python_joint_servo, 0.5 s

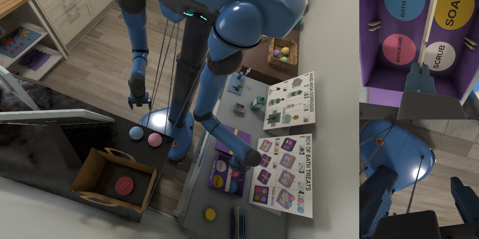R joints -43 -23 135 0 -112 0, 226 -79 135, 0 0 -100, 68 -73 0, 94. L joints 79 -2 107 -1 -105 -60, 140 549 84, -1 0 -100, 34 -94 0, 2. Torso joints 719. Base. Camera 530 325 1003, -41 -19 -90, -62 77 12
right.servo_j([-0.749, -0.406, 2.357, 0.002, -1.950, -0.001])
right.gripper.move(0.094)
left.servo_j([1.386, -0.037, 1.874, -0.009, -1.839, -1.039])
left.gripper.move(0.002)
torso.move(0.719)
base.move(0.000, 0.000, 0.000)

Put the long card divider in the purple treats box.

left.servo_j([1.386, -0.047, 1.798, -0.009, -1.752, -1.038])
left.gripper.move(0.003)
